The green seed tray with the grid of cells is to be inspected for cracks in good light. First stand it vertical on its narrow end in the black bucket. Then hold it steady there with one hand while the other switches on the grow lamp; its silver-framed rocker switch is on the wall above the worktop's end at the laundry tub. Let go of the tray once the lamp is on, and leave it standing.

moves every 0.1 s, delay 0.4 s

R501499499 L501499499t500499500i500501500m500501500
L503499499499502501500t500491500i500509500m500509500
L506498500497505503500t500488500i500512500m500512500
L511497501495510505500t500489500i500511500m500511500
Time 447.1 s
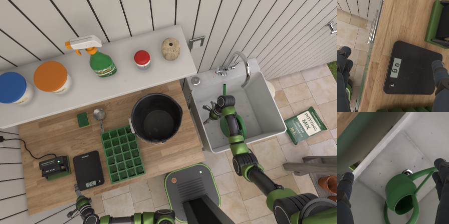C577 R566818319491597523541483590126t500425646i512574647m488574647e593752237 L373798193454588513460467585126t500575645i512426647m488426647e492759171

L516496501492514507500t500489500i500511500m500511500
L519496502491517508500t500489500i500511500m500511500
L520496502490519509500t500489500i500511500m500511500
L520496502490519509500t500489500i500511500m500511500
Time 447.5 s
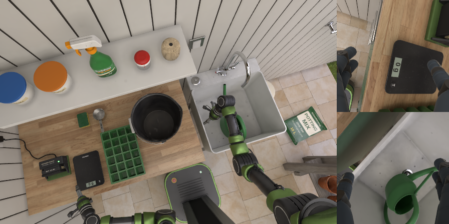C577 R566818319491597523541483590126t500425646i512574647m488574647e593752237 L374797193453587512464468587112t500566646i512436647m488436647e493759171

L521496501491519509500t500489500i500511500m500511500
L521496501491519509500t500489500i500511500m500511500
L521496501491519509500t500489500i500511500m500511500
L520497502491519509500t500489500i500512500m500512500
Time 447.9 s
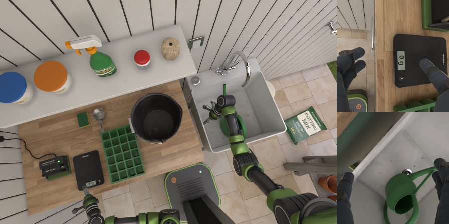C577 R566818319491597523541483590126t500425646i512574647m488574647e593752237 L381796194446583513486476596087t500553646i512448647m488448647e498759171

L520497501491519509500t500488500i500512500m500512500
L520497501491519510500t500499500i500501500m500501500
L520497501491519510500t500490498i500507499m500507499
L521497502491519510500t500495500i500505500m500505500
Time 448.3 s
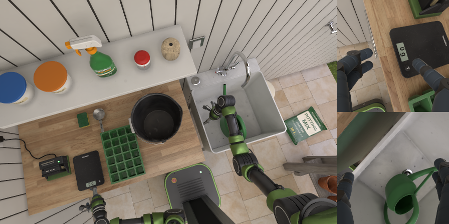C577 R566818319491597523541483590126t500425646i512574647m488574647e593752237 L388794194441578517512487598062t500540646i512461647m488461647e504758171

L520497501491519509500t500490498i500508499m500508499
L520498501491519509500t500481494i500516496m500516496
L519498501492519509500t500495499i500504499m500504499
L520498502492519509500t500505502i500498501m500498501
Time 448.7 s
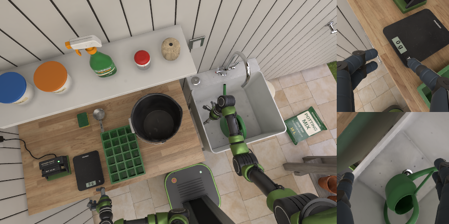C577 R566818319491597523541483590126t500425646i512574647m488574647e593752237 L395794195436573524536501593045t500531645i512469647m488469647e510758172

L519498502492519510500i500493502m500493502
L519498501492519510500
L519498501492519509500
L518499501491519509500
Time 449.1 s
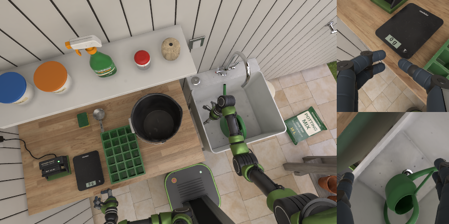C577 R566818319491597523541483590126t500425646i512574647m488574647e593752237 L402793196434568532556516582021t500518643i512480645m488480645e514757173

L518499502491519509500
L518499502492520509500
L517499502492520509500
L516500502492520509500
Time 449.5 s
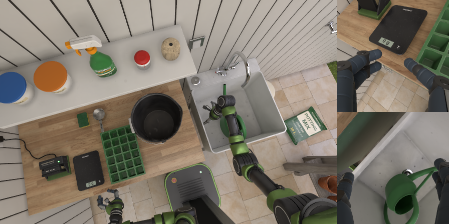C577 R566818319491597523541483590126t500425646i512574647m488574647e593752237 L409792197434564541570531564036t500527646i512474646m488474646e518756174

L516501502492519509500
L516501503492519509500
L516502503492520509500
L514502503492520509500
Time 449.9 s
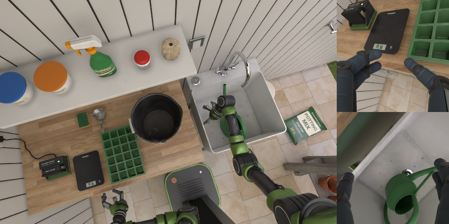C577 R566818319491597523541483590126t500425646i512574647m488574647e593752237 L415792198438561550579546541036t500527646i512474646m488474646e520755175

L513503503492520508500
L512503504492520508500
L512504504492520508500
L511505504493520509500
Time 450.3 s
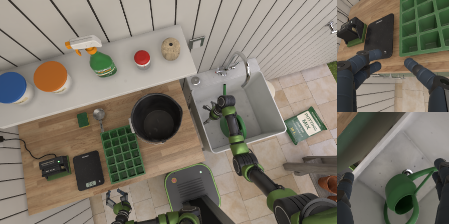C577 R566818319491597523541483590126t500425646i512574647m488574647e593752237 L421792200445559559580558517036t500527646i512474646m488474646e523754175

L511506505493520509500
L509508506492520509500
L508509507492520509500
L507510507492519509500
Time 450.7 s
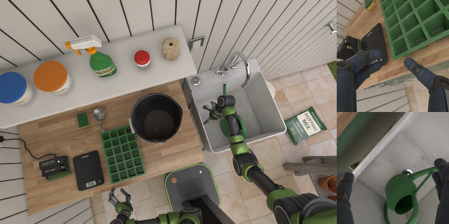C577 R566818319491597523541483590126t500425646i512574647m488574647e593752237 L425794202454560566574567491036t500527646i512474646m488474646e524754173

L506511508492519509500
L506512509492519509500
L505513509492519510500
L503513509492519510500
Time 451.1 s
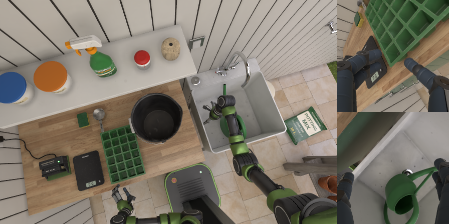C577 R566818319491597523541483590126t500425646i512574647m488574647e593752237 L429797204464562570561573467036t500527646i512474646m488474646e524754171

L501513509492519511500
L500512508493516510500
L499510507495513509500
L499506504497508506500
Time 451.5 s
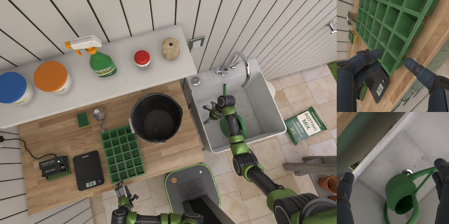C577 R566818319491597523541483590126t500425646i512574647m488574647e593752237 L431801208474565571541574448036t500527646i512474646m488474646e524754168

L500502502498504503500
hold
hold
L500500498
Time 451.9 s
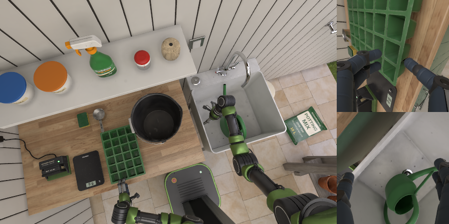C577 R566818319491597523541483590126t500425646i512574647m488574647e593752237 L431806211480568571521574436036t500527646i512474646m488474646e523754165

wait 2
L499504500
L497511501
L495520503500499500500
L495526505
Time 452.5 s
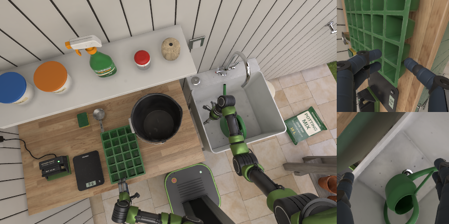C577 R566818319491597523541483590126t500425646i512574647m488574647e593752237 L431806211480568570519573434036t500527646i512474646m488474646e523754164

L497526506
L498521505
L499513502
L500506500
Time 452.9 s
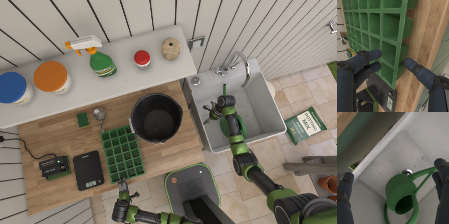C577 R566818319491597523541483590126t500425646i512574647m488574647e593752237 L430810212480568570519573434036t500527646i512474646m488474646e522754164

hold
hold
hold
hold
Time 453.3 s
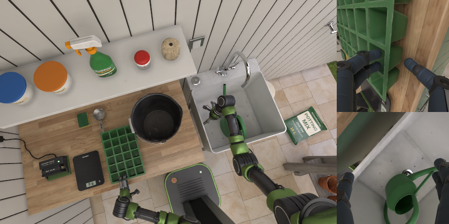C577 R566818319491597523541483590126t500425646i512574647m488574647e593752237 L429818214480568570519573434036t500527646i512474646m488474646e520755163

hold
L500499499
L500499498
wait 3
Lt500494500i500504500m500504500
hold
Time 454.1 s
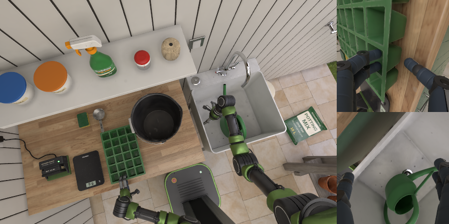C577 R566818319491597523541483590126t500425646i512574647m488574647e593752237 L429818214479568570519573434036t500527646i512474646m488474646e520755163

Li500505500m500505500
Lt500494500i500504500m500504500
Lt500494500i500504500m500504500
Lt500494500i500504500m500504500
Lt500494500i500504500m500504500
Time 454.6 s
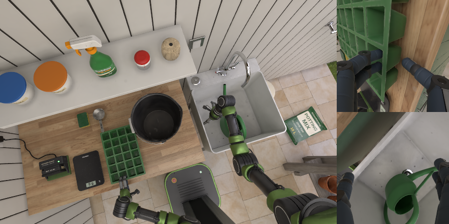C577 R566818319491597523541483590126t500425646i512574647m488574647e593752237 L429818214479568570519573434029t500523646i512477646m488477646e520755164

Lt500494500i500504500m500504500
Lt500494500i500504500m500504500
Lt500494500i500504500m500504500
Lt500499499i500505500m500505500
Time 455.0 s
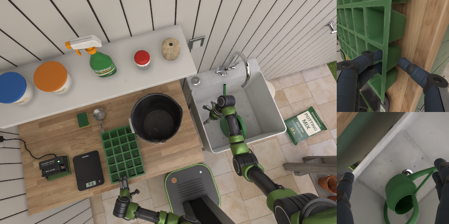C577 R566818319491597523541483590126t500425646i512574647m488574647e593752237 L429818214479568570519573434018t500516646i512481646m488481646e520755164

Lt500497498i500502499m500502499
Lt500493496i500505498m500505498
Lt500488495i500507497m500507497
Lt500488495i500508497m500508497
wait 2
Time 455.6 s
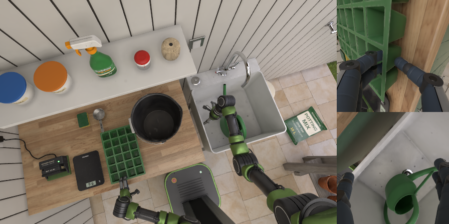C577 R566818319491597523541483590126t500425646i512574647m488574647e593752237 L429818214479568570519573434008t500511645i512485647m488485647e520755164

Rt500505500i500495500m500495500 L500488498
L499475497501500500500m500509497
L497458496502498500500
Rt500504500i500496500m500496500 L496446498504496500500
Rt500504500i500496500m500496500 L495439502508492499500
Rt500504500i500496500m500496500 L494439507511489498500
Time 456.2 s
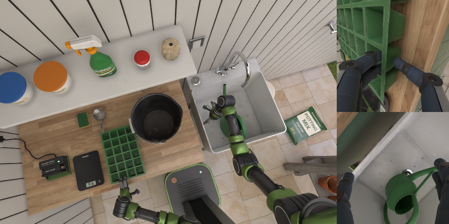C577 R566818319491597523541483590126t500426646i512573647m488573647e593752237 L429817214479569570519573434006t500509645i512486646m488486646e520755164

Rt500504500i500496500m500496500 L493442510514486496500
Rt500504500i500496500m500496500 L492447512515485495500
Rt500504500i500496500m500496500 L493454513516485493500
Rt500504500i500496500m500496500 L493460513516486492500
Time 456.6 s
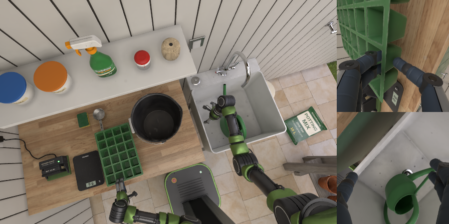C577 R566818319491597523541483590116t500432646i512566647m488566647e593752237 L428800213476566571523575438006t500509644i512485646m488485647e521755164

Rt500504500i500496500m500496500 L494465513516486491500
Rt500504500i500496500m500496500 L494469513515486490500t500491496i500509496m500509496
Rt500504500i500496500m500496500 L495473514515487490500
Rt500504500i500496500m500496500 L495475514515488489500
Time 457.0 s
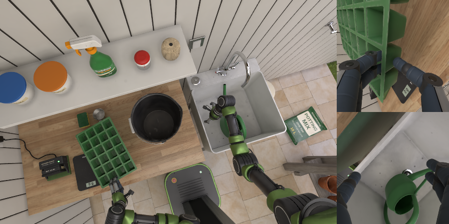C577 R566818319491597523541483590107t500437646i512561647m488561647e593752237 L425780218466555576537582457006t500509644i512485646m488486646e519755165

Rt500504500i500496500m500496500 L495476514515489488500
Rt500504500i500496500m500496500 L495476514515489487500
Rt500504500i500496500m500496500 L496477514514489486500
Rt500504500i500496500m500496500 L496477513514490486500
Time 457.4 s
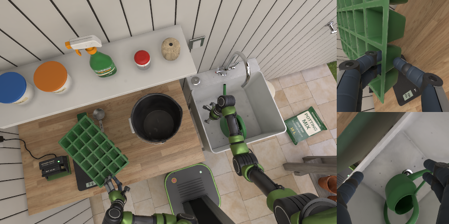C577 R566818319491597523541483590097t500442646i512557647m488557647e593752237 L422768223459546579553582480006t500509645i512485646m488486646e516756166

Rt500504500i500496500m500496500 L497477512514491485500
Rt500504500i500496500m500496500 L497476511513492484500t500491497i500510496m500506498
Rt500504500i500496500m500496500 L498475510513492483500
Rt500504500i500496500m500496500 L499475509512493483500
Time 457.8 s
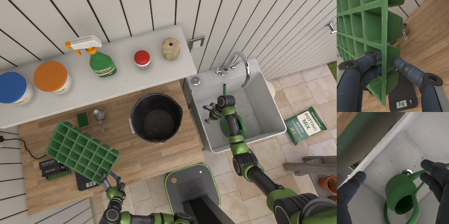C577 R566818319491597523541483590088t500447646i512552647m488552647e593752237 L420760229454539580567574503005t500509645i512485646m488487645e513757167

Rt500504500i500496500m500496500 L499474508511493482500
Rt500504500i500495500m500495500 L500472507511494482500
Rt500504500 L501471506510495481500
Rt500504500i500495500m500495500 L501470505510496481500
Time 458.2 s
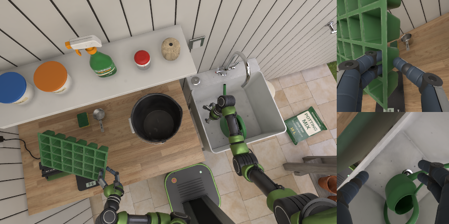C577 R566818319491597523541483590080t500451646i512548647m488548647e593752237 L419751233453536580579557521005t500509645i512485646m488488645e508758167

Rt500505500i500495500m500495500 L502468504509497480500
Rt500505500i500495500m500495500 L503467503508497479500
Rt500505500i500495500m500495500 L505465502506498479500
Rt500505500i500495500m500495500 L506464501505500479500
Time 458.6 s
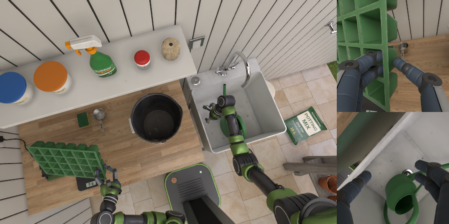C577 R566818319491597523541483590070t500456646i512543647m488543647e593752237 L419742236454537581588534534005t500509645i512485646m488488645e502759169

Rt500505500i500495500m500495500 L507462500503501479500i500511495m500503499
R500499500501500500500t500505500i500495500m500495500 L508461499502502478500
R501494506504499500500t500505500i500495500m500495500 L510460498501503478500
R502488514507498499500t500506500i500494500m500494500 L513459498500505478500
